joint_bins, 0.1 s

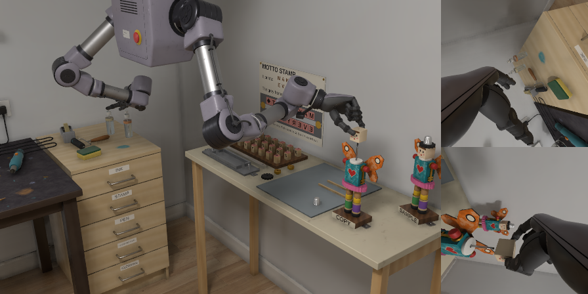R joints -19 34 118 -31 -67 15, 394 -535 1113, 3 -81 -59, 99 -6 14, 18, tips 14 24 124, 22 68 126, 5 45 63, -12 43 56, -28 40 51. L joints -55 15 122 -48 -92 32, 23 484 1012, -69 59 -42, -71 -66 24, 96, tips 15 12 123, 26 -105 124, 5 -106 125, -16 -106 122, -40 -102 103. Torso joints 788. Base. Camera -765 -1511 1643, 52 77 -37, 83 -56 -3

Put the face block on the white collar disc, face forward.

128 125 125 125 131 129 7 128 128 128 128 128 128 128 128 128 128 128 128 128 128 128 128 129 128 129 128 128 255 128 128 128 128 128 128 128 128 128 128 128 128 128 128 128 128 128 128 128
